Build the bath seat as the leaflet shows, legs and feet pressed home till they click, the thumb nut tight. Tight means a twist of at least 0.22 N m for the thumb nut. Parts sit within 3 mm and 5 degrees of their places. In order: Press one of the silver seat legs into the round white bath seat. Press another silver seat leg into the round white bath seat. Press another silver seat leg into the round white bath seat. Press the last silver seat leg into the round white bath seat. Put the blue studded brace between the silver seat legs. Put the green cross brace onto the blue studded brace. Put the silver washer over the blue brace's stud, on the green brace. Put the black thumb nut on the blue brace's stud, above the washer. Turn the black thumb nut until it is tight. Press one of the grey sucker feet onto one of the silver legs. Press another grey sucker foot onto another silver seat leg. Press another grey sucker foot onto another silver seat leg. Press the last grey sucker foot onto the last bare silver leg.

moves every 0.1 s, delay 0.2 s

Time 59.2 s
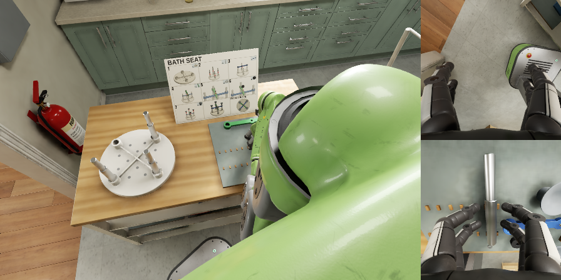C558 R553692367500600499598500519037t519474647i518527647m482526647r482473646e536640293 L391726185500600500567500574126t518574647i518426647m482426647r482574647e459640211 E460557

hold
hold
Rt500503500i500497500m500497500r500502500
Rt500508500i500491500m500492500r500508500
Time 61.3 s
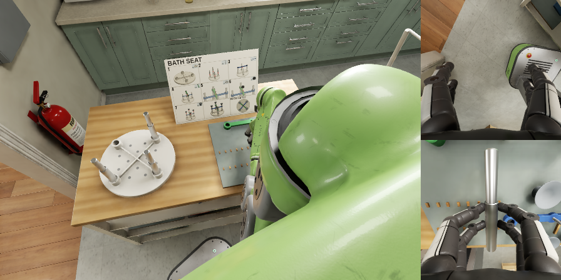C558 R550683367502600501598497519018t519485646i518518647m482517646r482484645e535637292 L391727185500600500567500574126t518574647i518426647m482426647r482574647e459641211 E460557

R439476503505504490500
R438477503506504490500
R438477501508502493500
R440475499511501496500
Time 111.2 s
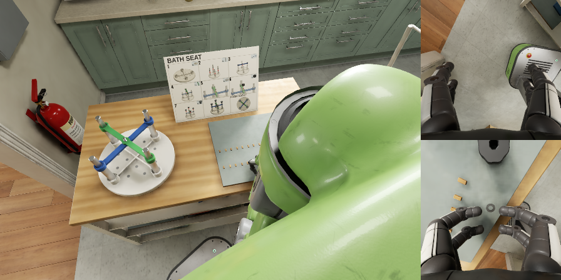C558 R555697333500600500562500421026t519479630i518521631m482521630r482479630e527629261 L391724185500600500567500574126t518574647i518426647m482426647r482574647e461642212 E460557

R500502500
hold
hold
Rt500506500i500496500m500495500r500504500
hold
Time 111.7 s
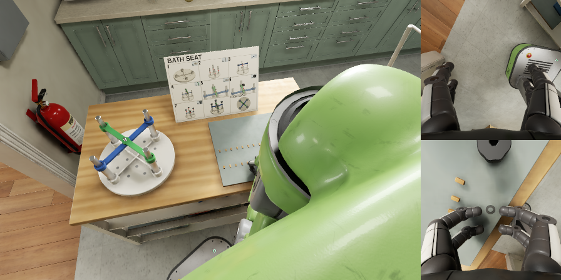C557 R555698333500600501562500421026t519479630i518521630m482521630r482480630e527630262 L391724186500600500567500574126t518574647i518426647m482426647r482574647e461642212 E460557

Rm500495500
R501502499i500496501m500495500r500504501
Rt500502501i500496501m500495500r500504501
Ri500496501m500501500r500504501
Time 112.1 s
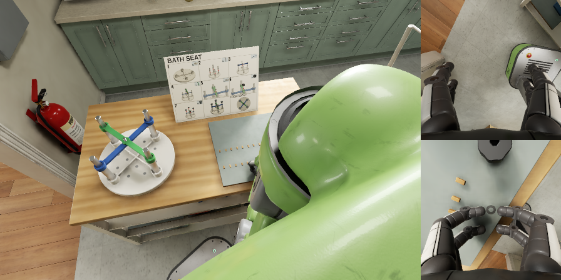C557 R555698333500600501562500421017t519484630i518518630m482516631r482483630e527630261 L391724185500600500567500574126t518574647i518426647m482426647r482574647e461642212 E460557

Rt500503500i500495500r500505500
Rt500504500i500495500m500501499r500505500
Ri500495500r500505500
Rt500499500i500500501r500505500
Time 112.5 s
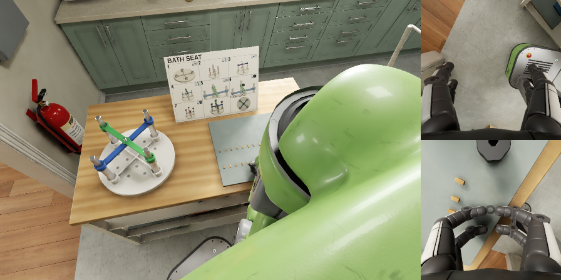C557 R555698333500600501562501421011t519487630i518514630m482516631r482487630e527630262 L391724186500600500567500574126t518574647i518426647m482426647r482574647e461642212 E460557

Rt500498500r500505500
Rr500505500
Rt500501500i500499500m500499500r500501500
Rt500503499i500495498m500496498r500502498
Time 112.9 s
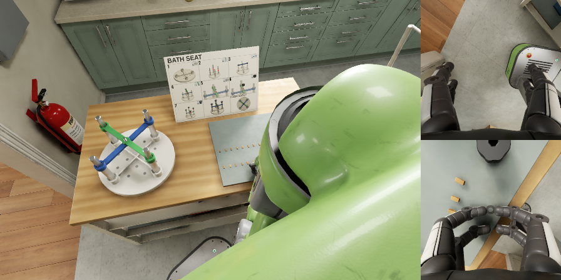C557 R555698333500600501562500421011t519487630i518513630m482516630r482492630e527630261 L391724186500600500567500574126t518574647i518426647m482426647r482574647e461642212 E460557

R500502500t500504499i500494498m500495498r500503498
R500500500r500503498
R500496500m500497499
R500490500t500504498i500494497
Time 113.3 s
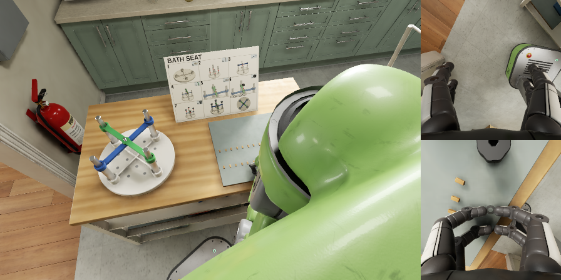C557 R555698333500600501562500421010t519487630i518513630m482512629r482495629e527630261 L391724185500600500567500574126t518574647i518426647m482426647r482574647e461642212 E460557

R500480500
R500470500
R499462504t500505498i500493497m500498500r500502500
R497460512
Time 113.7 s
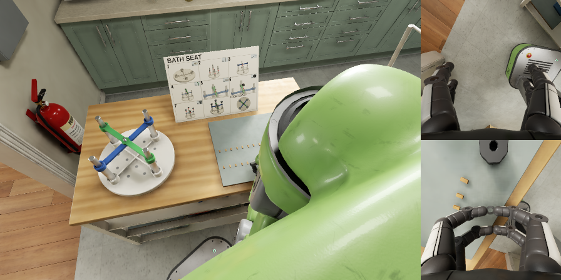C558 R555690333500600501562500421009t519487631i518512631m482511628r482496628e526627261 L391724185500600500567500574126t518574647i518426647m482426647r482574647e461642212 E460557

R494463524499500501500
R490468537499500502500
R487474549
R485477555499499502500
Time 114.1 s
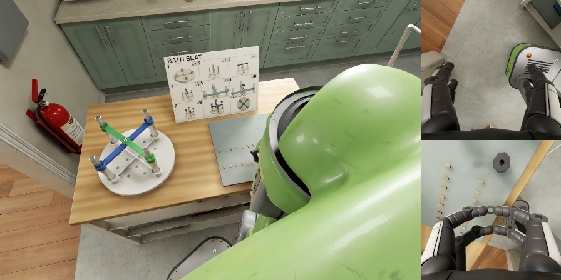C557 R553676340500600500562501421009t519488631i518512631m482510629r482497629e529624266 L391724186500600500567500574126t518574647i518426647m482426647r482574647e461642212 E460557

R484478556
R482478554
R476479546501500501500
R467479533
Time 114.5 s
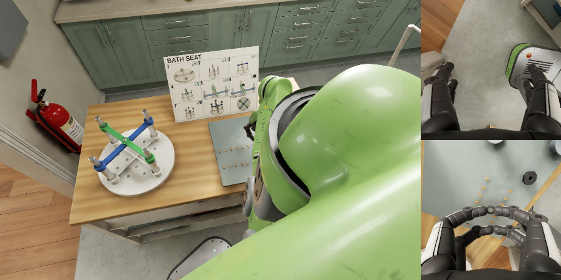C558 R545666364498600498563500422009t519488631i518512631m482510629r482497629e534619291 L391724185500600500567500574126t518574647i518426647m482426647r482574647e460642211 E460557

R458479517
R449479504500500500500
R443479495
R441480492500501499500e484486501
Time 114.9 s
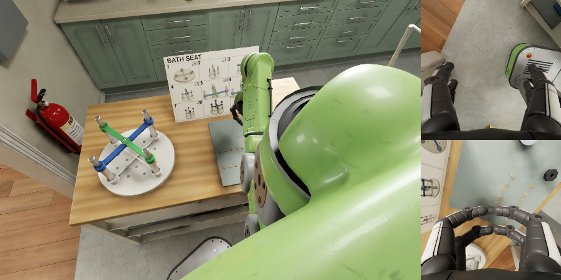C558 R528657373498600498563500422009t519488631i518512631m482510629r482497629e531615300 L391724185500600500567500574126t518574647i518426647m482426647r482574647e460642211 E460557

R441480492499501499500e483483502 Le500501500
R441480492
R441481492499500500500
R441479493
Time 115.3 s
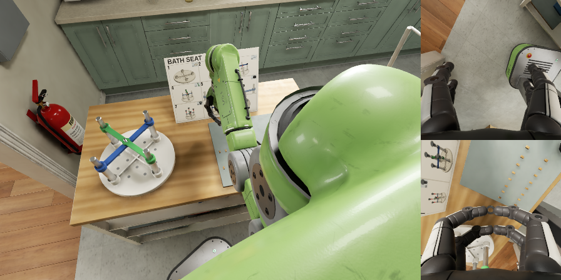C557 R506651371500600498562499421009t519488631i518512631m482510629r482497629e526611301 L391725185500600500567500574126t518574647i518426647m482426647r482574647e460642212 E460557

R441481491499501499500
R441482489
R441484487
R442488484e474488505
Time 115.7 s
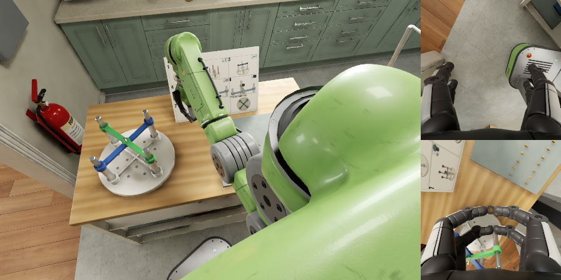C558 R481643368502600497561496421009t519488631i518512631m482510629r482497629e516605304 L391724185500600500567500574126t518574647i518426647m482426647r482574647e461642211 E460557

R442491481501500501500e474487500 Le500500500
R442493478e474488498
R442495477501499502500e472490498
R442494477502499502500e470492499
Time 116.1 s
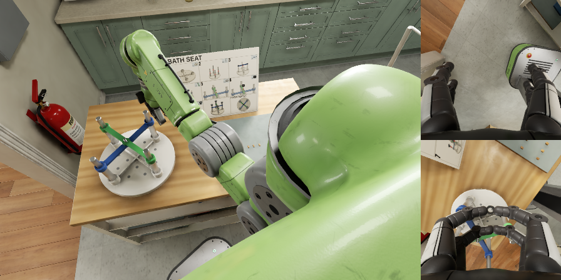C558 R454638359502600497561497421009t519488631i518512631m482510629r482497629e502598306 L391725185500600500567500574126t518574647i518426647m482426647r482574647e461643211 E460557

R444497478
R448500480
R457507484501500502500
R469517488
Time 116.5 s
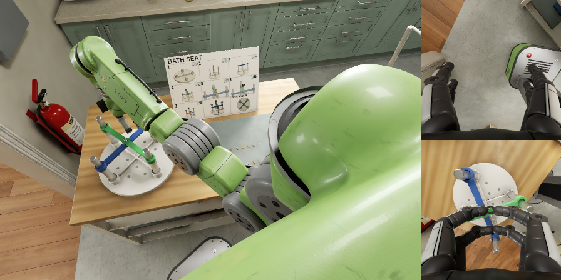C558 R430637351502600499562498421009t519488631i518512631m482510629r482497629e489595306 L391725185500600500567500574126t518574647i518426647m482426647r482574647e461643212 E460557

R482527493
R494532497
R500529500
R503521501
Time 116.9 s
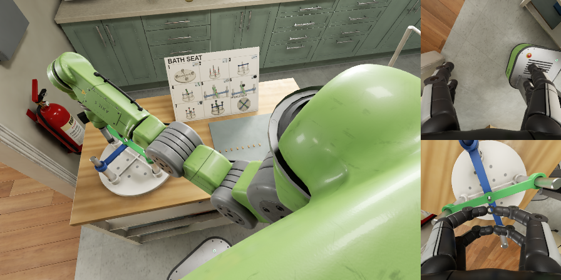C558 R420647347501600499562499421009t519488631i518512631m482510629r482497629e483600306 L391725185500600500567500574126t518574647i518426647m482426647r482574647e461643212 E460557

R502511501
R502505500
hold
hold
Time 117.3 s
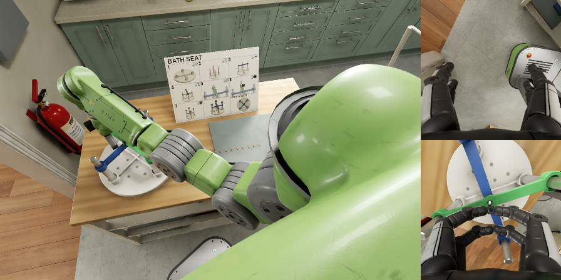C558 R420653347500600499562499421009t519488631i518512631m482510629r482497629e484604305 L391725185500600500567500574126t518574647i518426647m482426647r482574647e461643211 E460557

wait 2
Rt500505496i500494497
R503499500
hold
R502499500
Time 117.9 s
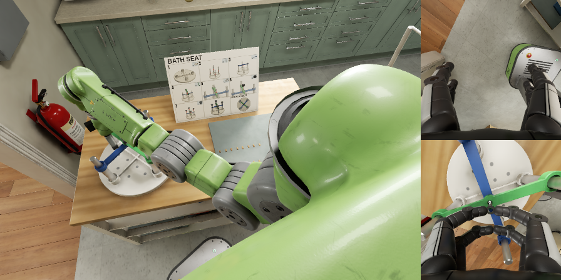C558 R420653347500600499562500421009t519488631i518512631m482510629r482497629e484604305 L391725185500600500567500574126t518574647i518426647m482426647r482574647e461643211 E460557

R501499500
hold
hold
R501501500
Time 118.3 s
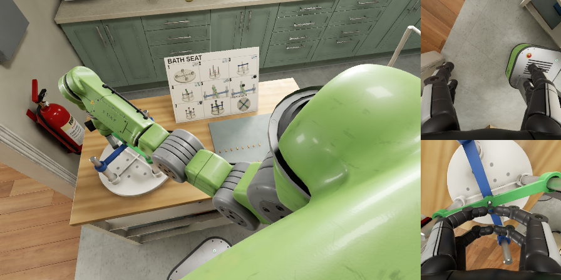C558 R421653347500600499562500421009t519488630i518513632m482510629r482497629e484604305 L391725185500600500567500574126t518574647i518426647m482426647r482574647e461643211 E460557

R500502500
R500503499
R500503499
R501504499
R501504500
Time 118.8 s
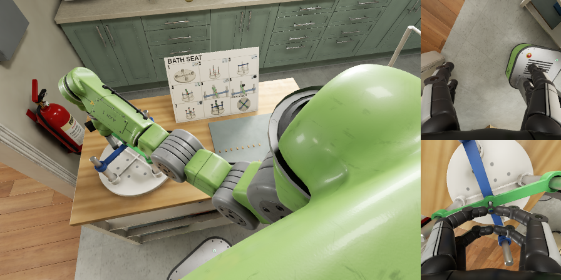C558 R420654347500600499562500421009t519488630i518513632m482510629r482497629e484605305 L391725185500600500567500574126t518574647i518426647m482426647r482574647e461643211 E460557

R501504500
R501504500
R502504500t500504498i500492496
R501499500
